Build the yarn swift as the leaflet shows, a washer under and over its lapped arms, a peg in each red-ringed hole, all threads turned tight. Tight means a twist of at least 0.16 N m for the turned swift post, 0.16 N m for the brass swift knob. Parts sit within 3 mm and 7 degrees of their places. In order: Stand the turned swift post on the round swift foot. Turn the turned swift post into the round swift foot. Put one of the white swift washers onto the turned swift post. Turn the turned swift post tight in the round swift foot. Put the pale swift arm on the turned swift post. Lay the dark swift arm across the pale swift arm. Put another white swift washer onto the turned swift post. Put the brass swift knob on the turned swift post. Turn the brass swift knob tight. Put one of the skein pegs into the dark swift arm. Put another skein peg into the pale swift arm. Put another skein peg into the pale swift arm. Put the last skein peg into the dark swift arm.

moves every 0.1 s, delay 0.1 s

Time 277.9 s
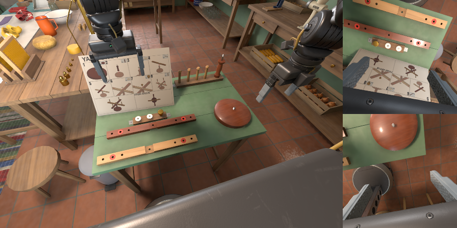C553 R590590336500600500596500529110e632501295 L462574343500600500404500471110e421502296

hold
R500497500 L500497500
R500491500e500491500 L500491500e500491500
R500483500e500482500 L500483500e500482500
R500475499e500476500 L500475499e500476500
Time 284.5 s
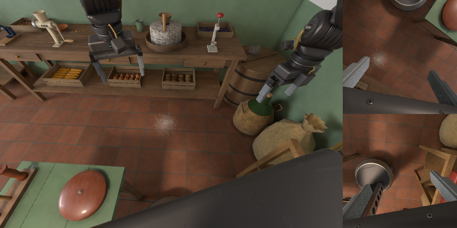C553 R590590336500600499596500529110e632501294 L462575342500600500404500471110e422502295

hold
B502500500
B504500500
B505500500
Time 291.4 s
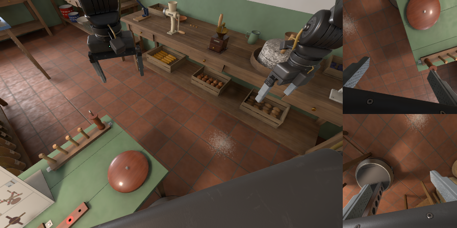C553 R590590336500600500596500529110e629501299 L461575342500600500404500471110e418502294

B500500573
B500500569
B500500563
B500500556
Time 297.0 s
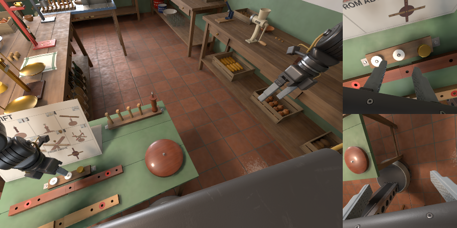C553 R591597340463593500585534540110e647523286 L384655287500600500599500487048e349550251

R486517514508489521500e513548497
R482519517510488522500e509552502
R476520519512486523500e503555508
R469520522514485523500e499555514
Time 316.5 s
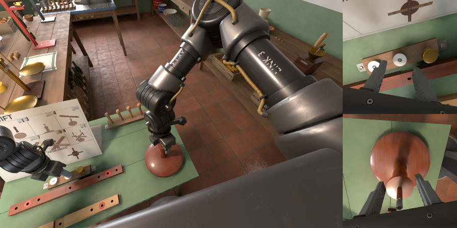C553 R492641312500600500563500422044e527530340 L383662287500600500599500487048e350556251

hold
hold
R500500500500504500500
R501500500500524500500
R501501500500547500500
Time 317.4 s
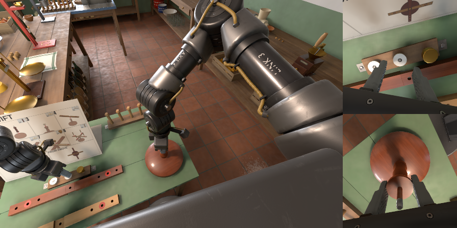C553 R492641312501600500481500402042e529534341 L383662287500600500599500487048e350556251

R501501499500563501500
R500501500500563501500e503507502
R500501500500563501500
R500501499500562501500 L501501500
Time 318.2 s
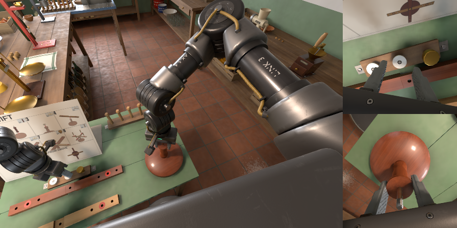C553 R492641312501600500407501537042e532539343 L383666288500600500599500487048e350559253

R500501500500562501500 L500512500
R500501500500563501500 L500511500
R500501500500563501500e503508501 L500508500
R500501500500563501500 L500503500500501500475
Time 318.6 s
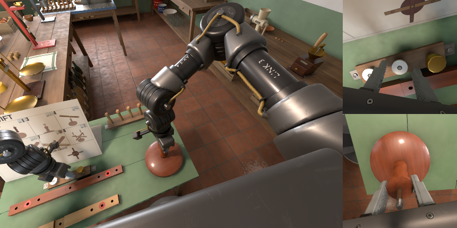C553 R492641312500600499469501595042e534541344 L383671288500600500599500487048e351562254

R500501500501563501500
R500501500501559500500e502506502
R500501500501539500500
R500501500501516500514
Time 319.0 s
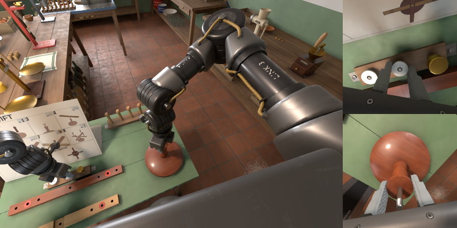C553 R492641311500600500549500587042e534544344 L383671288500600500599500486029e351562253

hold
hold
hold
R501500500500496500500 L500498500
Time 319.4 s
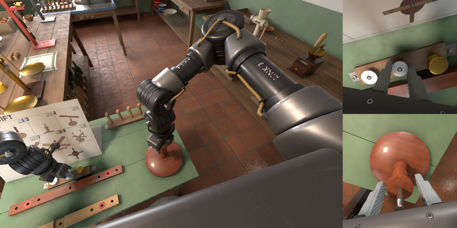C553 R492642312500600500555500583056e534544344 L383671288500600500599500486029e351562253

R501500500500476500500 L500489500
R500500500500453500500e498494499 L502479501
R500499499500440500500 L509471502
R500499500500437500500 L518468502
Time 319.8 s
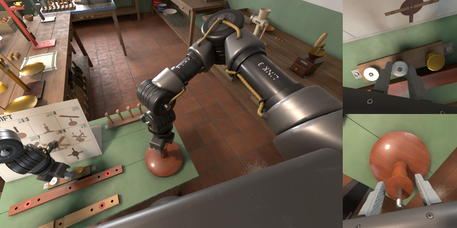C553 R492642312500600500516500599056e534542344 L384666288500600500599500486029e350558252

R500499500500437500500e498492499 L530463503
R501500500500437500500 L539460504
R501500500500437500500e498495499 L545459505e516475532
R501500500500437500500e497493498 L547460505e521474537
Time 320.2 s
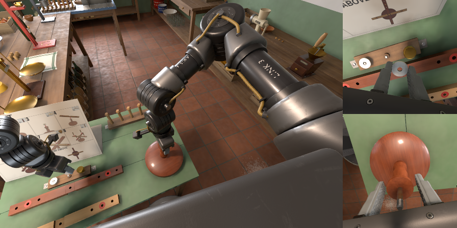C553 R492642311500600500434500575056e533540343 L396650290500600501599500486029e354550261

R500499500500437500500 L548461505e526473539
R500499500500437500500 L549462505e529471539
R500500500500437500500 L549464505e535470539
R501500500500437500500 L549467505e537471537
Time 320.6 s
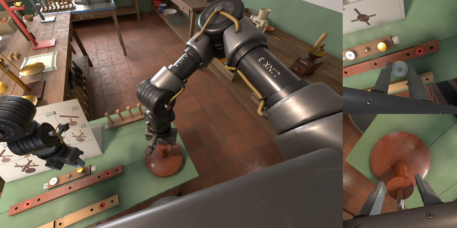C553 R492642311501600499400501497056e531537342 L416635292500600501599500486029e366538277

R500499500500437501500 L543475504e535477531
R500499500500438501500 L534484503
R500500500500437500500 L519493502
R499500500501437500500e495493497 L507498501
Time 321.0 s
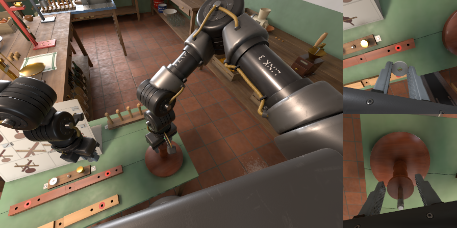C553 R492642311500600499439500421056e529535341 L431626294500600500599500486029e377531287

R499499500501438500500
R499499499500437500500
R500500500500437500500e495493496
R501500500500441500500
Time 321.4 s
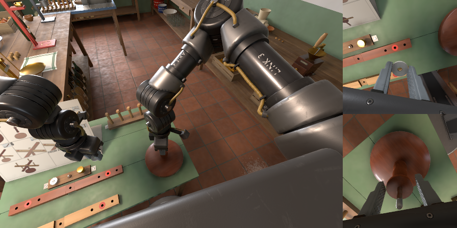C553 R492641311500600500523500403056e528532340 L432626294500600500599500486029e378531287

R501499500500462500500
hold
R500500500
R500500500500500500500
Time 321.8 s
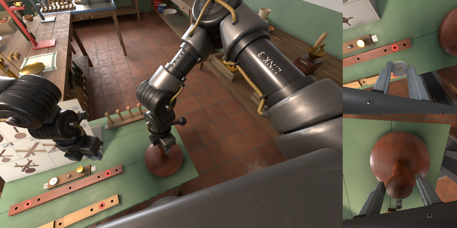C553 R492641311500600500563500422056e527530340 L432625294500600500599500486029e377531287

hold
hold
R500500500500500500474
hold
hold
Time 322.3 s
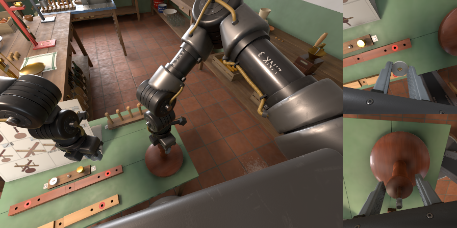C553 R492641311500600500563500422054e527530340 L432625294500600500599500486029e377531287

hold
hold
hold
R501501500500513500500
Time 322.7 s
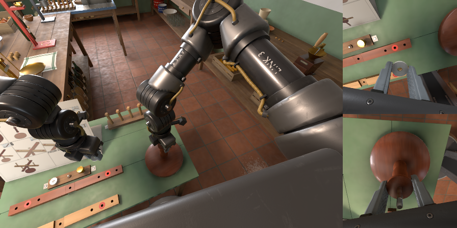C553 R492641312500600500563500422042e527530340 L432625294500600500599500486029e377531287

R501502500500537500500
R501503500500555500500
R501503500500563500500e503508503
R501503500500563500500
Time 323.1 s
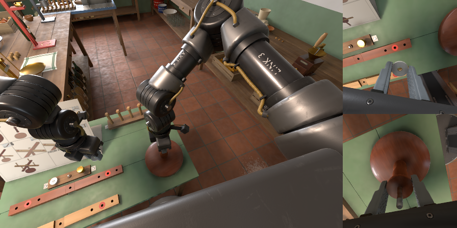C553 R492641312500600500503500400042e529533341 L432625294500600500599500486029e377531287

R501503500500563500500
R501503500500564500500e505508504
R501503500500564500500
R501503500500564500500
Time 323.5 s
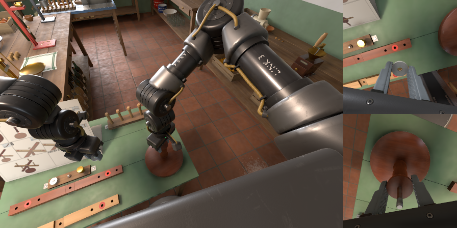C553 R492641312501600500425500433042e530535342 L432625294500600500599500486029e377531287

R501503500500564501500e505508503
R501503500500564501500
R500503500500563501500
R500503500500563501500
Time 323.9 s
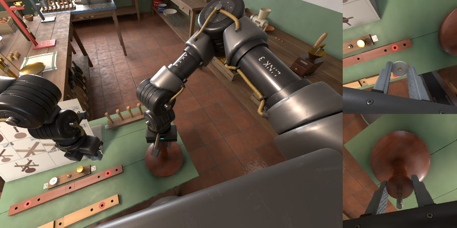C553 R492641312501600500401501515042e532538343 L432625294500600500599500486029e378531287

R500503500500564501500e503508502
R500503500500564501500
R500503500500564501500
R500503500500563501500
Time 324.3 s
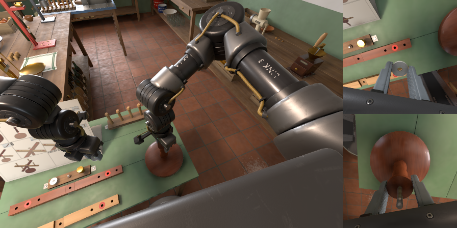C553 R492642312500600500449501586042e533541344 L432626294500600500599500486029e377531287

R500503500500564501500e502506501
R500503500500564501500
R500503500501564500500
R500503500500551500500
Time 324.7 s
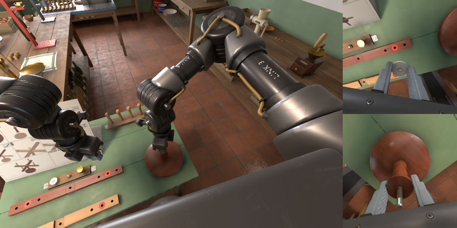C553 R492642312500600500534500594042e534543344 L432626294500600500599500486029e377531287

R501503500500527500500
R501503500501509500514
hold
R501503500500500500500
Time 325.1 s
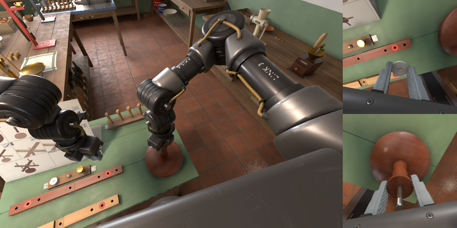C553 R492642312500600500555500583054e535545344 L432626294500600500599500486029e377531287

R500501501
R500499501500487500500
R500499500501464500500
R500499499501446500500e497492499
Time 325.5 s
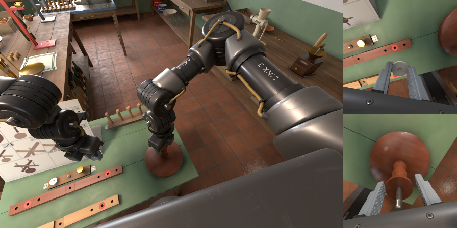C553 R492642312500600500536500593056e535544344 L432625294500600500599500486029e377531287

R500500499500439500500
R500500500500438500500
R500500500500438500500e495492497
R500499500500438500500
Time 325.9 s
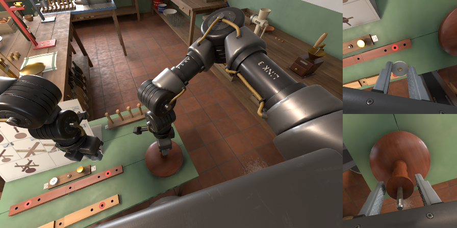C553 R492642312500600500452500588056e533542344 L432626294500600500599500486029e377531287

R500499500500438500500
R500499500500438500500
R500500500501438500500e494491497
R500500500501438500500
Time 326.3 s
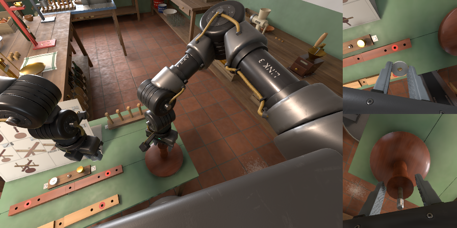C553 R492642312500600500402500520056e532539343 L432625294500600500599500486029e377531287

R500500500500438500500
R500499500500438500500
R500499500500438500500
R501500500500438500500e494492496
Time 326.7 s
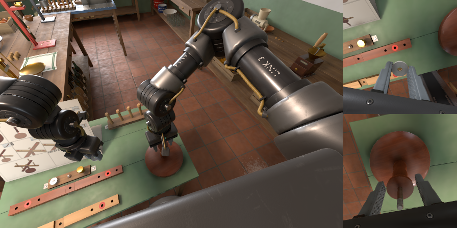C553 R492642312500600500421500439056e531536342 L432626294500600500599500486029e377531287

R501500500500438500500
R500499500500438500500
R500499500500437500500
R500500500500437500500e496493497
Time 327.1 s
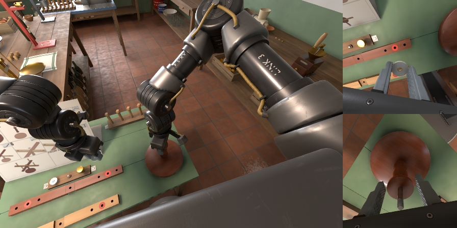C553 R492642312500600500496500400056e529533341 L432626294500600500599500486029e377531287

R500500500500438500500
R500500499500438500500
R500499500500438500500e496492497
R500500500500451500500
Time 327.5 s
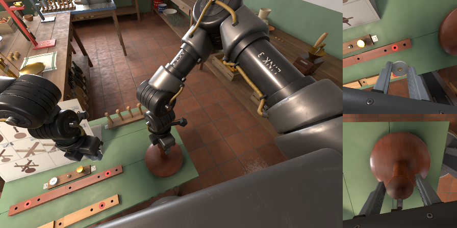C553 R492642312500600500574500433056e527530340 L432625294500600500599500486029e377531287

R500500500500474500500
hold
hold
hold
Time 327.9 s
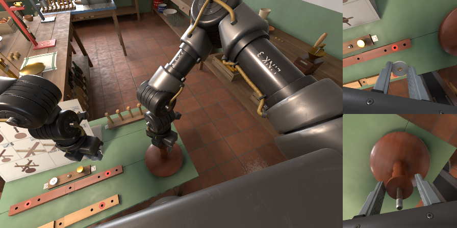C553 R492642312500600500587500451056e527530339 L432626294500600500599500486029e377531287

R500500500500500500474
hold
hold
hold
hold
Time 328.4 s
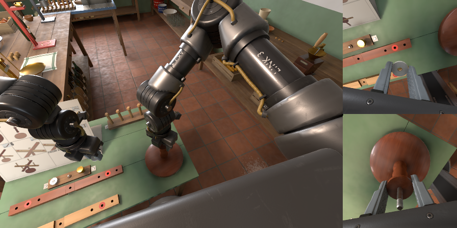C553 R492642312500600500587500452042e527530339 L432626294500600500599500486029e377531287

hold
R500500500500513500500
R500501499500536500500
R500501499500553501500e503506502
R500501500500559501500
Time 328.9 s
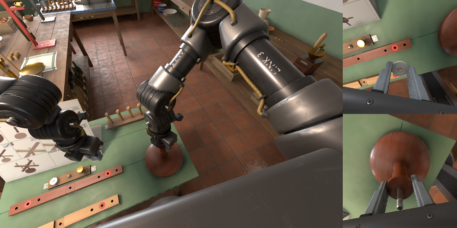C553 R492642312500600500568500427042e527531340 L432626294500600500599500486029e377531287

R500501500500561500500
R500501500500562500500
R500501500500561501500e503507502
R500501500500561501500
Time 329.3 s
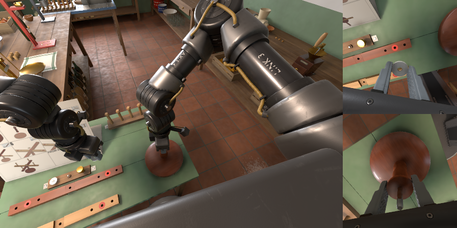C553 R492642312501600500490500400042e529534341 L432625294500600500599500486029e377531287

R500501500500561500500
R500501500500561500500
R500501500500561500500e504506503
R500501500500561500500
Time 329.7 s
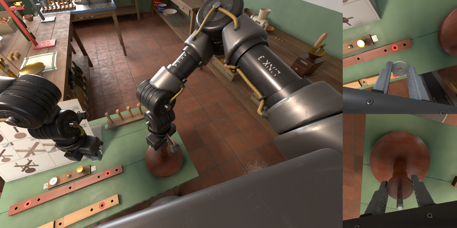C553 R492642311500600500419500441042e531537342 L432625294500600500599500486029e377531287

R500502500500561500500
R500503500500560500500e503509502
R500503500500560500500
R501503500500561500500
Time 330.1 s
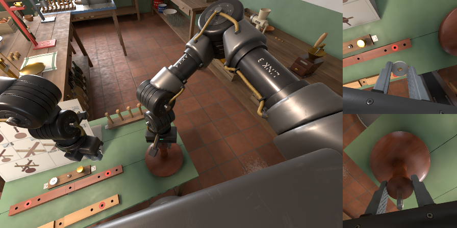C553 R492642312500600500402500522042e532539343 L432625294500600500599500486029e377531287

R501503500500561500500e503508502
R501503500500561500500
R501503500500553500500
R501503500500541500500
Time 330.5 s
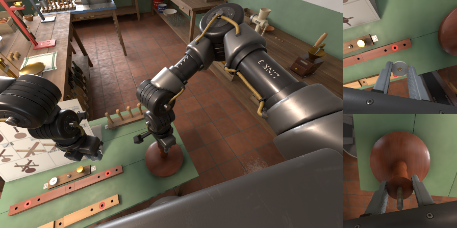C553 R492642312500600500452500588042e533542344 L432625294500600500599500486029e378531287

R501503500500532500500e501503501
R501503500500528500500
R501503500500526500500
R501503500500524500500
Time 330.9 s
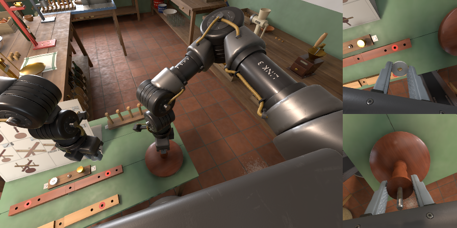C553 R492642312500600500494500600042e534543344 L432626294500600500599500486029e378531287

R501503500500519500500
R501503500500513500500
R501503500500509500500
hold
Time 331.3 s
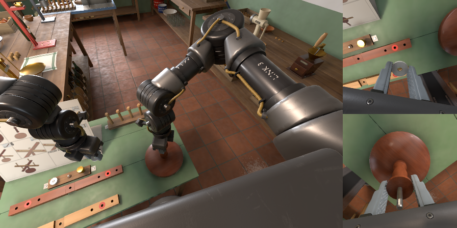C553 R492642312500600500516500599043e534544344 L432626294500600500599500486029e377531287

hold
R500503500500503500500
hold
R500503500500503500520
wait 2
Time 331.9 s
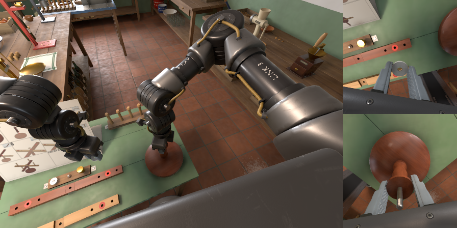C553 R492642312500600500517500598042e534544344 L432626294500600500599500486029e377531287

hold
R500500500
hold
R500497499
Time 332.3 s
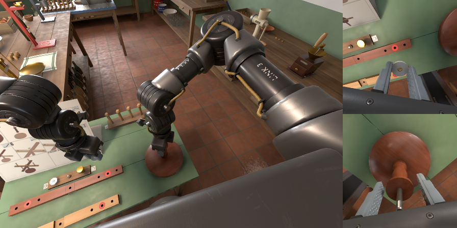C553 R492643312500600500519500598062e534545344 L432626294500600500599500486029e377531287

R500488500
R500477500 L501498499
R501470500 L508488497
R502469500e508471499 L517477494
